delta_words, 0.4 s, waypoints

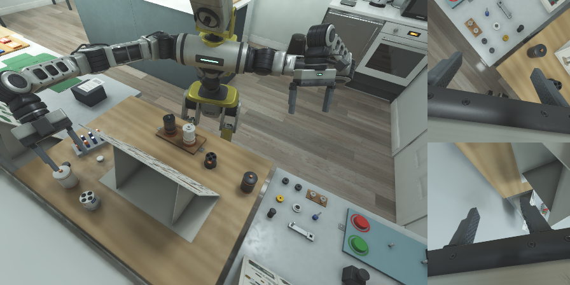R -353 467 326, 52 74 -43, 66 -2 75, 65. L 335 400 510, 7 88 -47, -99 0 -16, 110. Base. Camera 704, 5 75 66, 100 -7 0

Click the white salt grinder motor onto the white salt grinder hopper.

R left 19 down 146 near 23 tipaway 1 cw 19 tipleft 3 L right 0 B500500500
